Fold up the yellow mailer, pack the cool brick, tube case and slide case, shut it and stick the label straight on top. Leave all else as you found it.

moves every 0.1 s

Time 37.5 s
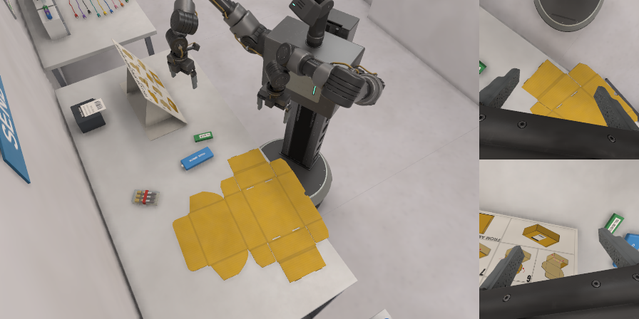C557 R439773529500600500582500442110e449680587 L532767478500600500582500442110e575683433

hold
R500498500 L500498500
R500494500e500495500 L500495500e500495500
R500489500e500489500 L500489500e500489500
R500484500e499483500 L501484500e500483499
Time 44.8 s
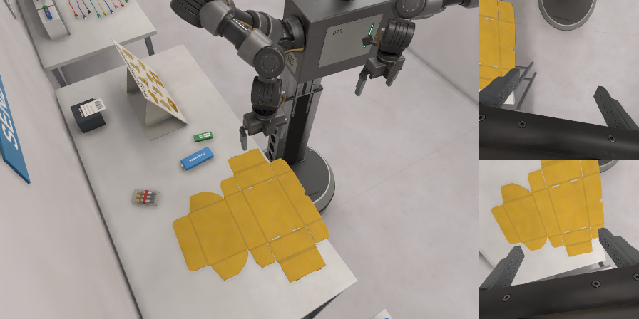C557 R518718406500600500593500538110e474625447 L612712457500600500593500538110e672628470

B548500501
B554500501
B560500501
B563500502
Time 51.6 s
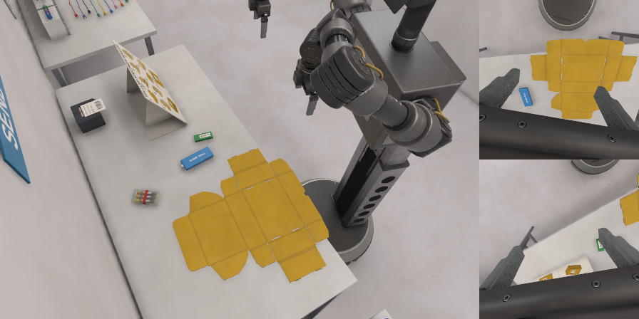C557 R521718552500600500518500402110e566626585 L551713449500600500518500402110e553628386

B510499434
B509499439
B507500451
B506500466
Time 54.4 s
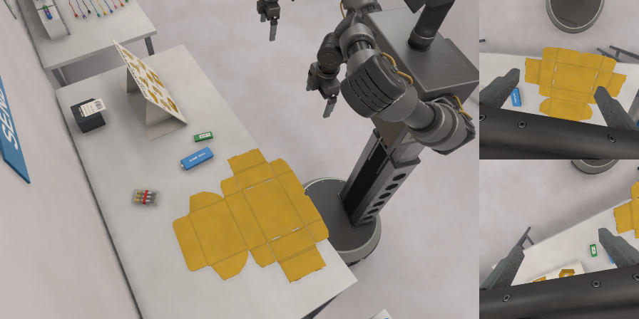C557 R527718544500600500526500403110e571625583 L563713445500600505538505408110e568630381

L484504500508478499500
L481504500509474498500
L478506498510470497500
L475507496511466496500
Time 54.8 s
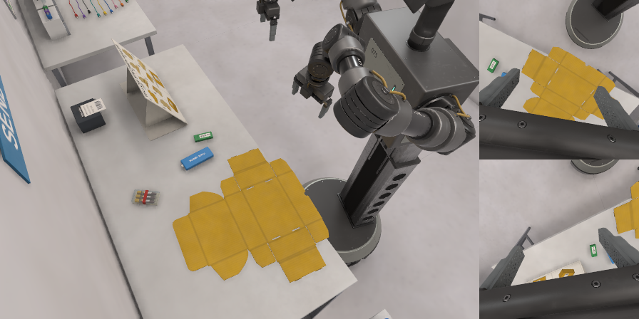C557 R526718544500600500526500403110e571625583 L554715445499598518571513431110e566637373

L472509493512462495500
L469511490513458494500
L467514486513455492500e499529466
L465517482514452490500e501532464
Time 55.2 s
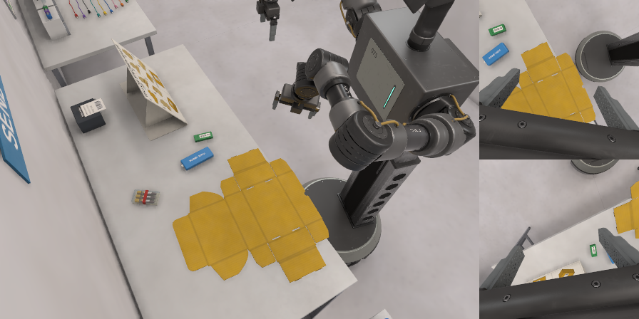C557 R526718544500600500526500403110e571625583 L541720440493594533599512488110e564649360

L464521477514449488500e503536463
L464524471514447487500e505540463
L465528466514446486500e508541464
L467533461515444485500e512540465
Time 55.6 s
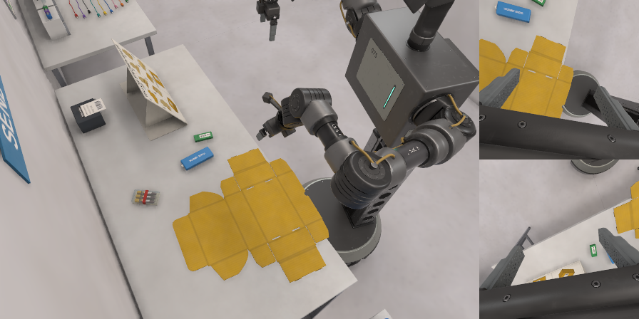C557 R526718544500600500526500403110e571625583 L528729430483589542585492551110e566665345

L470538455515443483500e516540465
L474541449515443483500e519541467
L480544445514443483500e522538469
L485548442513443483500e524538470
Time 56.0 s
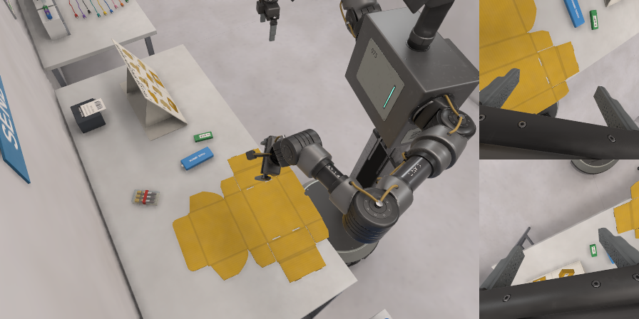C557 R526718544500600500526500403110e571626583 L517749406469586540506460591110e573681331

L491549441512445484500e525534474
L498549439511446485500e528532475
L504550437510448487500e530531477
L510547438509450488500e530525479
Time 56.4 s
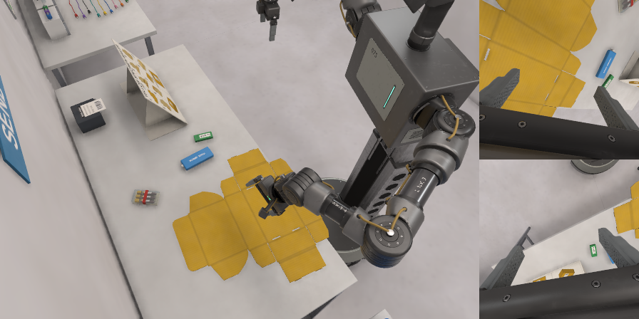C557 R526718544500600500526500403110e571625583 L516767384462588529442453567110e585695321

L515545440508453490500e530523482
L519543443507456491500e529520484
L521539447505460493500e526515487
L523535452504464494500
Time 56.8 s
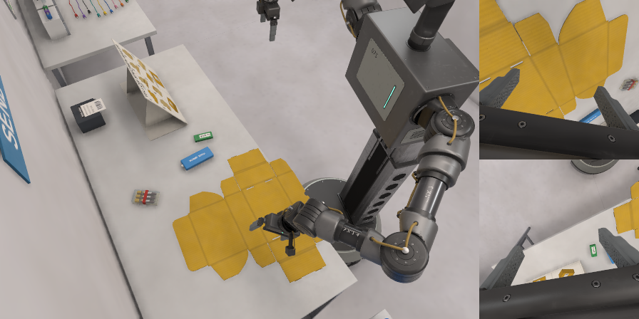C557 R526718544500600500526500403110e571625583 L524786358460591511409460507110e597703314

L524529456503468495500
L522524462502472496500
L520520468501476497500
L517516475501481498500
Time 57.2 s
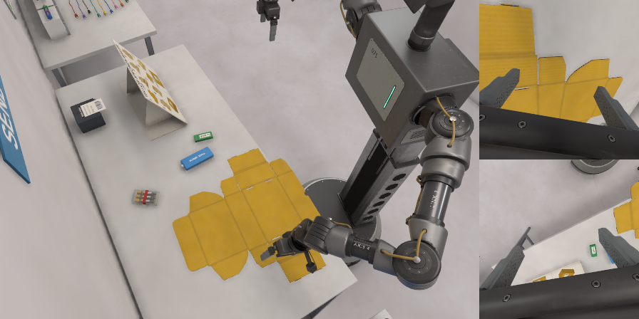C557 R526718544500600500526500403110e571625583 L533796343463593499411465470110e605707311

L513512481500487499500
L508507489500492499500
L505503495
hold
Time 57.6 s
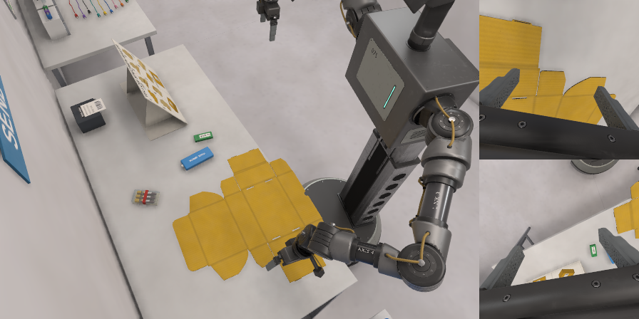C557 R526718544500600500526500403110e571625583 L536799339465593496414466461110e608709310

hold
L500500500
R500500501
R498501503498500501500
R495503507496501502500
R492505512494502504500
